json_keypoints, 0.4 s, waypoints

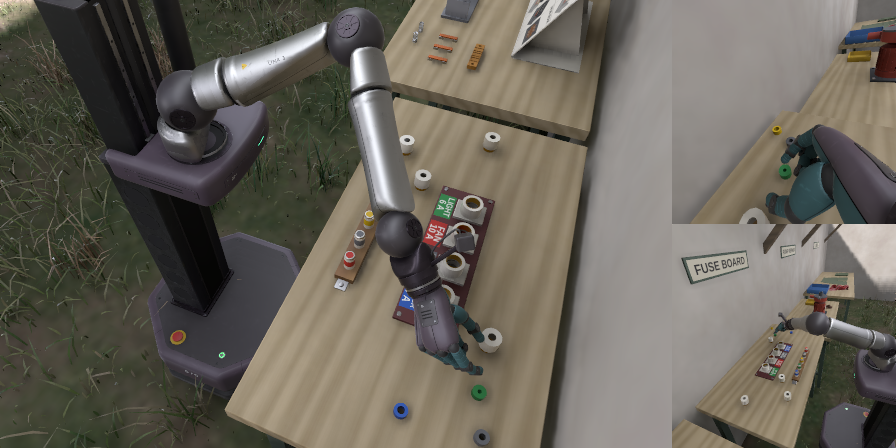R 714 -221 74, 71 12 -69, 16 -99 -1, 26, tips 15 19 125, 15 76 126, 6 43 74, -10 40 66, -21 39 59. Base. Camera 618 -614 848, -23 57 -79, 93 37 0
{"arm": {"points": [628.5, -235.4, 157.0, 710.1, -198.3, 74.0, 717.6, -243.5, 73.7], "thumb": [15.0, 18.6, 124.7], "index": [15.4, 75.6, 125.6], "middle": [6.5, 43.2, 74.3], "ring": [-10.1, 39.7, 65.7], "little": [-21.3, 39.3, 59.4]}, "base": [0.0, 0.0, 0.000]}

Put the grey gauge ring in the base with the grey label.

{"arm": {"points": [655.5, -333.4, 122.3, 741.8, -303.4, 41.1, 745.5, -349.2, 41.2], "thumb": [15.2, 18.4, 124.7], "index": [15.4, 75.7, 125.6], "middle": [5.7, 43.3, 74.2], "ring": [-10.2, 39.8, 65.6], "little": [-21.0, 39.2, 59.5]}}
